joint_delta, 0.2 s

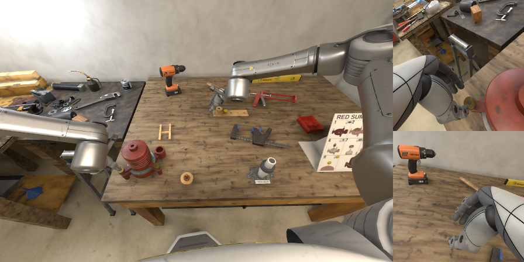R joints 89 58 -100 95 -128 40 -70, 710 -171 202, 15 39 -91, 93 -36 0, 31, tips 15 27 134, 25 74 136, 7 74 135, -11 43 71. L joints 87 68 -113 129 -129 75 -16, 461 300 126, 14 -23 -96, -37 -91 17, 33, tips 15 -26 134, 25 -75 135, 7 -75 135, -11 -44 71. Torso joints 894. Base. Camera 134 -10 689, 65 -9 -76, -14 -99 0

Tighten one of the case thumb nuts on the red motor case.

R500500500499501499499499t500499500i500500500m500500500r500500500 L493477508475535519518501t500500500i500501500m499500500r500500500 B500500500
